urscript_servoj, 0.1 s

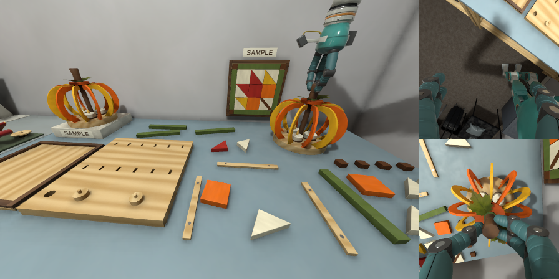R joints 75 91 -65 79 100 -89 48, 457 -523 175, -1 0 -100, 76 -65 -1, 14, tips 0 -15 145, 12 15 146, -12 15 146. L joints 107 110 -71 124 -61 101 -49, 299 371 316, 0 0 -100, 0 -100 0, 126, tips 0 75 145, 12 -74 147, -12 -74 147. Torso joints 476. Base. Head -25 29. Camera 190 -38 236, 79 -37 -48, -43 -90 0
servoj([1.3169, 1.5818, -1.1365, 1.3872, 1.7434, -1.5524, 0.8307]) # right
rq_move(227) # right
set_thumb([0.000, -0.015, 0.145]) # right
set_index([0.012, 0.015, 0.146]) # right
set_middle([-0.012, 0.015, 0.146]) # right
servoj([1.8673, 1.9204, -1.2347, 2.1607, -1.0657, 1.7659, -0.8557]) # left
rq_move(0) # left
set_thumb([0.000, 0.075, 0.145]) # left
set_index([0.012, -0.074, 0.147]) # left
set_middle([-0.012, -0.074, 0.147]) # left
set_torso([0.476])
set_base([0.000, 0.000, 0.0000])
set_head([-0.4408, 0.4989])

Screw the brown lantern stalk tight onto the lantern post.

servoj([1.3115, 1.5858, -1.1356, 1.3922, 1.7431, -1.5453, 1.2148]) # right
rq_move(255) # right
set_thumb([0.000, 0.001, 0.138]) # right
set_index([0.012, 0.004, 0.142]) # right
set_middle([-0.012, 0.003, 0.142]) # right
servoj([1.8692, 1.9204, -1.2329, 2.1613, -1.0645, 1.7673, -0.8538]) # left
set_base([0.000, 0.000, -0.0001])
